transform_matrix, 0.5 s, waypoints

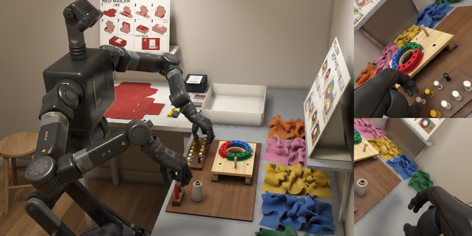R 456 -351 210, 0 0 -100, 98 18 0, 30, tips 15 24 124, 23 69 126, 6 69 125, -10 40 66, -21 39 59. L 452 137 71, 0 0 -100, -99 13 0, 20, tips 15 -29 124, 24 -65 126, 6 -65 125, -10 -40 66, -21 -39 60. Base. Camera 767 -1459 1039, -23 86 -46, 97 23 -5
right matrix: -0.183 0.983 0.001 0.456 0.983 0.183 -0.002 -0.351 -0.002 0.001 -1.000 0.210; gripper: 0.030; thumb: 0.015 0.024 0.124; index: 0.023 0.069 0.126; middle: 0.006 0.069 0.125; ring: -0.010 0.040 0.066; little: -0.021 0.039 0.059
left matrix: -0.134 -0.991 -0.002 0.452 -0.991 0.134 0.000 0.137 0.000 0.002 -1.000 0.071; gripper: 0.020; thumb: 0.015 -0.029 0.124; index: 0.024 -0.065 0.126; middle: 0.006 -0.065 0.125; ring: -0.010 -0.040 0.066; little: -0.021 -0.039 0.060
base: 0.000 0.000 0.000

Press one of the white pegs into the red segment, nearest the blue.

right matrix: -0.183 0.983 0.001 0.456 0.983 0.183 -0.002 -0.351 -0.002 0.000 -1.000 0.210; gripper: 0.029; little: -0.022 0.039 0.059
left matrix: -0.134 -0.991 -0.002 0.452 -0.991 0.134 0.001 0.137 0.000 0.002 -1.000 0.056; gripper: 0.009; thumb: 0.015 -0.035 0.124; index: 0.024 -0.058 0.125; middle: 0.006 -0.059 0.125; ring: -0.010 -0.040 0.067
